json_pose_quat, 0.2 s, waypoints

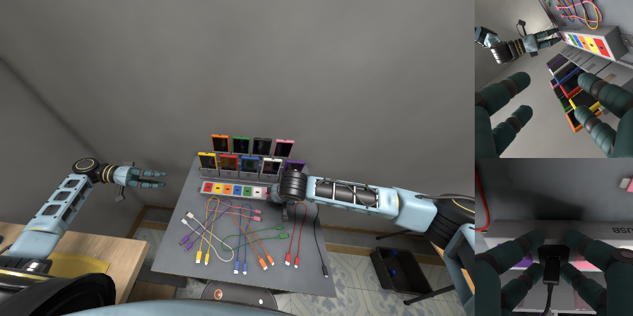R 451 -114 50, 35 -3 -94, -1 100 -3, 16, tips 19 -16 131, 19 16 131, -19 13 131, -19 -17 132. L 408 323 155, 11 -97 -21, 58 23 -78, 42, tips 19 29 131, 19 -29 131, -19 -29 131, -19 29 131. Base. Camera 131 11 621, 66 8 -75, 13 -99 0
{"right": {"position": [0.451, -0.114, 0.050], "rotation": [0.178, -0.009, 0.984, -0.015], "gripper": 0.016, "thumb": [0.019, -0.016, 0.131], "index": [0.019, 0.016, 0.131], "middle": [-0.019, 0.013, 0.131], "ring": [-0.019, -0.017, 0.132]}, "left": {"position": [0.408, 0.323, 0.155], "rotation": [0.232, 0.206, 0.749, -0.585], "gripper": 0.042, "thumb": [0.019, 0.029, 0.131], "index": [0.019, -0.029, 0.131], "middle": [-0.019, -0.029, 0.131], "ring": [-0.019, 0.029, 0.131]}, "base": [0.000, 0.000, 0.000]}

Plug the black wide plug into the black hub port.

{"right": {"position": [0.452, -0.115, 0.057], "rotation": [0.176, -0.008, 0.984, -0.009], "gripper": 0.019, "thumb": [0.019, -0.018, 0.131], "index": [0.019, 0.017, 0.131], "middle": [-0.019, 0.014, 0.130], "ring": [-0.019, -0.018, 0.132]}}
